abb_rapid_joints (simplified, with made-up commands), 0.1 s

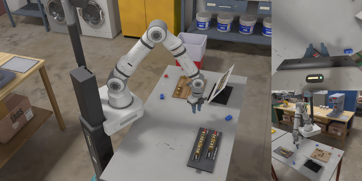R joints 47 33 117 0 29 52, 382 -341 96, 1 -1 -100, 99 -14 1, 27. Torso joints 598. Base. Camera -590 -1168 1244, 44 66 -61, 79 -60 -9
MoveAbsJ [46.5,33.2,117.2,-0.3,29.1,51.7], v10, fine, tool0;
g_MoveTo 27.4;
Set_torso [597.6];
Set_base [0.0,0.0,0.0];

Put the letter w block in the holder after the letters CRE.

MoveAbsJ [38.4,31.7,120.4,-0.2,27.3,44.8], v400, fine, tool0;
